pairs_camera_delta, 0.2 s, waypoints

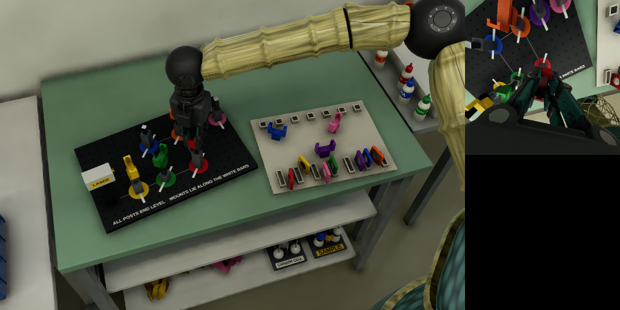R -92 -46 1146, 1 58 82, 95 25 -19, 17. Camera 1849, -1 -58 -81

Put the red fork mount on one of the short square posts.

position x=+0 y=+3 z=+5 rotation rx=-0.1 ry=-0.4 rz=+0.3 grip=-5
